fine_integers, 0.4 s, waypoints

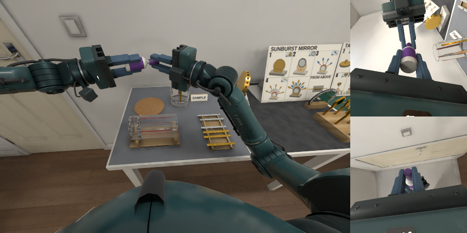R 501 -7 315, 63 77 5, 5 1 -100, 16. L 487 50 317, 29 -96 0, 42 13 -90, 31. Base. Head -8 45. Camera 110 -11 464, 70 -10 -71, -14 -99 0
50084,-683,31490,-14717,4973,-5722,1585,48665,5007,31657,1516,19121,-17772,3060,0,0,0,-1410,7883

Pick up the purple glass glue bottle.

50073,-782,31450,-14469,4711,-5943,19,48556,5370,31771,-1197,20175,-19517,38,0,-2,-1,-1400,7872
